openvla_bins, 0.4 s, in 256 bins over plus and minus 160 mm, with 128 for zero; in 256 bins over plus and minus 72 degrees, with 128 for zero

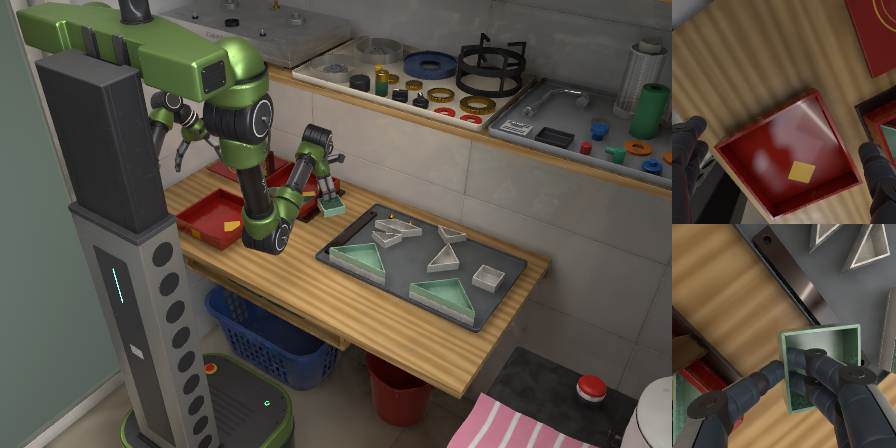R -26 -84 1941, 23 85 47, 32 39 -86, 0, tips 0 -7 144, 12 7 146, -12 6 147. L -439 -200 1987, 1 81 59, 94 -20 26, 126, tips 0 75 145, 12 -74 147, -12 -74 147. Base. Camera 1183, -1 -81 -59

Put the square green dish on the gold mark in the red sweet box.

75 91 184 128 137 135 0 128 128 128 128 128 128 128 128 128 128 128 128 128 128 128 255 128 128 128 128 128 128 128 128 128 128 128 128
